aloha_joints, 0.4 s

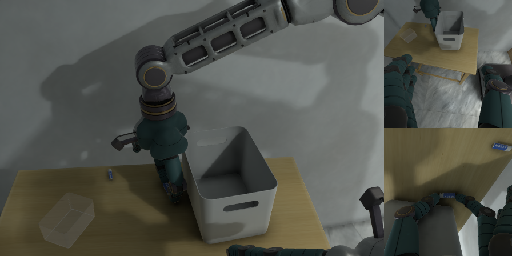R joints 5 72 -11 39 -12 70 77, 899 -327 30, -6 -2 -100, 17 -99 1, 47, tips 0 -40 232, 37 163 207, 0 35 235, -37 163 207. L joints 13 39 -3 91 39 59 -37, 750 138 243, 11 -76 -64, -99 -8 -7, 202, tips 0 120 232, 37 -117 234, 0 -117 234, -37 -117 234. Torso joints 44. Camera 1027 522 810, -18 -80 -57, -97 23 -1
[0.228, 0.674, -0.051, 1.584, 0.678, 1.031, -0.646, 1.00, 0.000, 0.120, 0.232, 0.037, -0.117, 0.234, 0.000, -0.117, 0.234, -0.037, -0.117, 0.234, 0.093, 1.260, -0.185, 0.680, -0.208, 1.219, 1.335, 0.23, 0.000, -0.040, 0.232, 0.037, 0.163, 0.207, 0.000, 0.035, 0.235, -0.037, 0.163, 0.207, 0.044]

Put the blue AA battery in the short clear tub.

[0.227, 0.674, -0.051, 1.584, 0.678, 1.031, -0.645, 1.00, 0.000, 0.120, 0.232, 0.037, -0.117, 0.234, 0.000, -0.117, 0.234, -0.037, -0.117, 0.234, 0.090, 1.262, -0.191, 0.679, -0.213, 1.218, 1.341, 0.14, 0.000, -0.032, 0.230, 0.037, 0.146, 0.220, 0.000, 0.024, 0.232, -0.037, 0.146, 0.220, 0.044]
